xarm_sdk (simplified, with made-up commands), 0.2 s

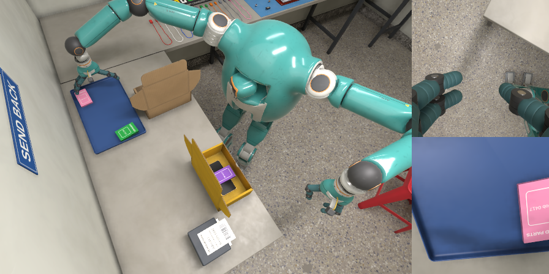R 456 -619 68, -2 0 -100, 88 -47 -2, 126, tips 0 -98 129, 12 96 132, -12 97 132. L 393 432 191, 6 0 -100, -1 -100 0, 40, tips 0 29 145, 12 -28 147, -12 -28 146. Base. Camera 782 209 956, -41 -25 -88, -59 81 5
right.set_servo_cartesian([456.0, -618.9, 67.9, -178.7, 0.5, 61.9])
right.set_gripper_position(850)
right.move_thumb(0.0, -98.3, 128.9)
right.move_index(11.5, 96.3, 132.4)
right.move_middle(-11.5, 97.4, 131.8)
left.set_servo_cartesian([392.7, 432.3, 190.7, -179.9, -3.2, -0.4])
left.set_gripper_position(268)
left.move_thumb(0.0, 29.2, 145.2)
left.move_index(11.5, -27.6, 146.6)
left.move_middle(-11.5, -27.7, 146.5)
base.move(0.0, 0.0, 0.0)

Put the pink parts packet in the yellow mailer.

right.set_servo_cartesian([451.9, -623.1, 39.8, -178.3, 0.5, 61.9])
right.move_thumb(0.0, -93.3, 133.2)
right.move_index(11.5, 92.0, 134.9)
right.move_middle(-11.5, 93.1, 134.2)
left.set_servo_cartesian([392.8, 432.3, 191.0, -179.9, -3.2, -0.4])
left.move_thumb(0.0, 29.3, 145.2)
left.move_index(11.5, -27.7, 146.6)
left.move_middle(-11.5, -27.8, 146.4)
